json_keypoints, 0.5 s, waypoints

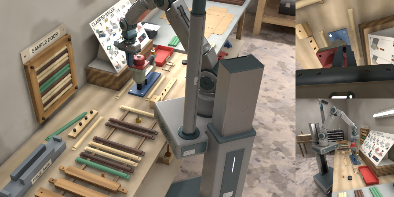R 488 241 191, 0 0 -100, 79 61 0, 7. Base. Camera -1114 654 1179, 77 -24 -59, -31 -95 -1
{"arm": {"points": [487.6, 240.9, 310.5, 477.1, 233.0, 190.5, 498.4, 249.6, 190.6]}, "base": [0.0, 0.0, 0.000]}

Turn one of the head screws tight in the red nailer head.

{"arm": {"points": [491.8, 242.0, 310.3, 482.8, 246.4, 190.3, 500.8, 237.6, 190.3]}}
